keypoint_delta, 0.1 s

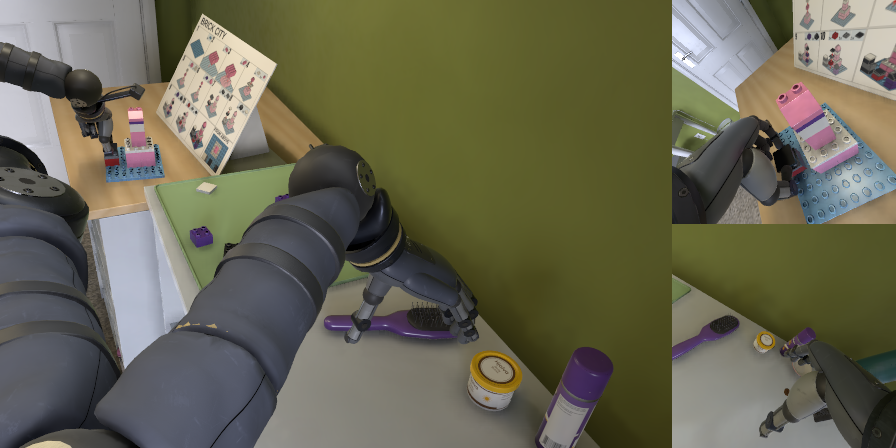R 114 441 465, 0 100 0, 96 0 28, 96, tips 15 -12 123, 21 106 124, 4 106 125, -13 107 122, -28 104 102. L -474 652 1214, 7 100 3, 32 0 -95, 16, tips 17 -25 107, 17 -67 107, 6 -45 62, -10 -42 56, -22 -42 51. Base. Camera 1492, 5 56 83, 100 -9 0

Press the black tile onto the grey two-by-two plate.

R500500500 L500505500497499513507499484t501495498i501505498m500501501r500500500l501501501
